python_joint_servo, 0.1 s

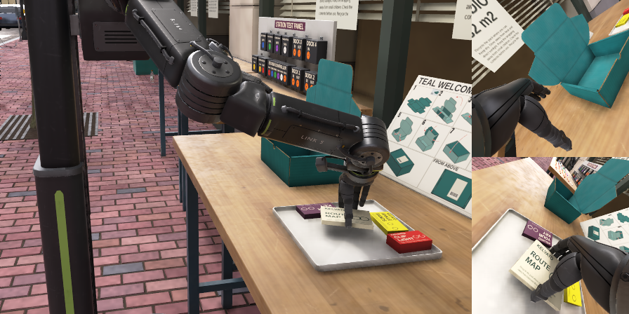R joints 24 53 -32 63 100 -68 -88, 468 -403 843, 0 0 -100, 34 94 0, 71, tips 13 -5 105, 18 79 105, 3 78 105, -10 78 102, -23 74 92. L joints 73 72 -110 124 3 -31 78, 457 218 952, 24 -11 -97, -88 40 -26, 81, tips 13 10 103, 18 -88 105, 3 -90 105, -11 -90 102, -24 -88 86. Torso joints 824. Base. Camera 22 -1236 1236, 24 93 -29, 97 -24 1
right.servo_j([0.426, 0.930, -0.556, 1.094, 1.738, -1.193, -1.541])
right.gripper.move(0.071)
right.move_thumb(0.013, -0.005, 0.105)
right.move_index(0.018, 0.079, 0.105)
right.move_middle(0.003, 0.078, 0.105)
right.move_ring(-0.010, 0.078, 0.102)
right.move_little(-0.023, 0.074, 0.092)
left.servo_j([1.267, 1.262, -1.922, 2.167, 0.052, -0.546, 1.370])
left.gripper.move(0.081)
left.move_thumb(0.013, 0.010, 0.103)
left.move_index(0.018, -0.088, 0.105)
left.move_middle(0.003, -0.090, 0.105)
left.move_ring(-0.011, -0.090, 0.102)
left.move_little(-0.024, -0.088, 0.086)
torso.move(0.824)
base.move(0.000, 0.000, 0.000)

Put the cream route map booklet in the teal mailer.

right.servo_j([0.418, 0.984, -0.537, 1.185, 1.750, -1.212, -1.473])
right.gripper.move(0.056)
right.move_thumb(0.012, 0.006, 0.107)
right.move_index(0.017, 0.074, 0.106)
right.move_middle(0.003, 0.073, 0.105)
right.move_little(-0.023, 0.076, 0.092)
left.gripper.move(0.080)
left.move_index(0.018, -0.089, 0.104)
left.move_little(-0.024, -0.087, 0.086)
